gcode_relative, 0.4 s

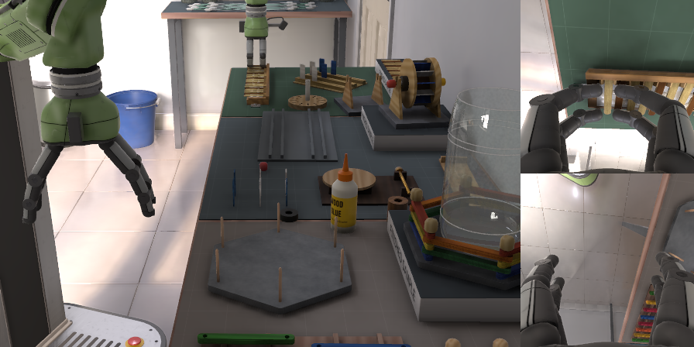R 461 -415 130, 0 0 -100, 89 45 0, 126, tips 18 -74 147, 18 74 147, -18 74 147, -18 -74 147. L 237 756 18, 0 -1 -100, 36 -93 0, 13, tips 18 16 131, 18 -14 131, -18 -13 130, -18 15 131. Base. Camera 951 -1078 503, -33 86 -39, 93 35 -1

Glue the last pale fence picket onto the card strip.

T2 G91 G1 X0.1 Y-0.7 Z12.9 A0.0 B0.0 C0.0 S13.8
T2 M100 (thumb) 0.0 -1.0 -0.9
T2 M100 (middle) 0.0 -1.3 0.1
T2 M100 (ring) 0.0 -1.2 0.0
